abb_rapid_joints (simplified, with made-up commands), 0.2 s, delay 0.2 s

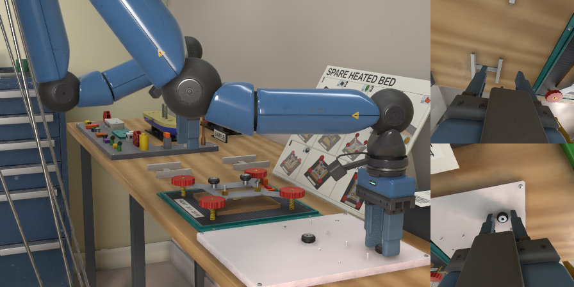R joints 24 28 62 0 -90 -24, 556 -428 15, 0 0 -100, 0 -100 0, 37. L joints 1 3 108 0 -111 -2, 447 226 75, 0 1 -100, -1 -100 -1, 64. Torso joints 727. Base. Camera -97 -1289 405, 37 91 -20, 93 -38 0
T_ROB_R: MoveAbsJ [24.0,28.2,61.6,-0.1,-89.9,-24.0], v10, fine, tool0;
T_ROB_R: g_MoveTo 37.0;
T_ROB_L: MoveAbsJ [1.3,3.2,107.8,-0.5,-111.1,-2.0], v10, fine, tool0;
T_ROB_L: g_MoveTo 63.6;
Set_torso [727.2];
Set_base [0.0,0.0,0.0];

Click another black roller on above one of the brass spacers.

T_ROB_R: MoveAbsJ [24.0,28.2,61.5,-0.1,-89.8,-24.0], v10, fine, tool0;
T_ROB_R: g_MoveTo 0.0;
